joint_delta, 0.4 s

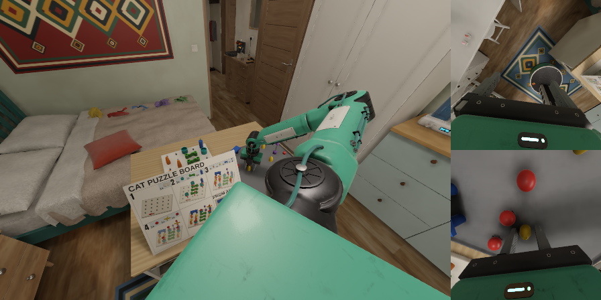R joints 75 99 -115 106 -100 51 -91, 311 -617 21, 1 1 -100, -98 -19 -1, 38. L joints 141 67 -125 99 110 -100 28, 518 460 447, 0 0 -100, 0 -100 0, 110. Torso joints 737. Base. Head -55 43. Camera 101 -68 696, 42 -60 -68, -82 -57 0

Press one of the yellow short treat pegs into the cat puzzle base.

R500499500499501500500462 B500500500
